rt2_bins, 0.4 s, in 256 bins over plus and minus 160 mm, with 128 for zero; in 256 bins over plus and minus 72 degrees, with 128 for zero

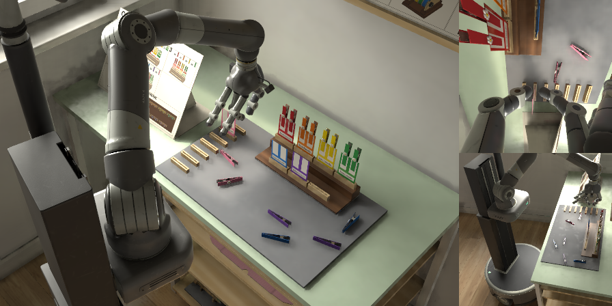R 575 329 159, 0 0 -100, -98 -20 0, 12, tips 0 -19 176, 30 125 157, 0 17 178, -30 125 157. Base. Camera -231 -852 1361, 38 61 -69, 84 -54 0

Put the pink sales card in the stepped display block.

0 119 180 117 128 128 128 235 128 128 128 128 128 128 128 128 128 128 128 128 128 128 128
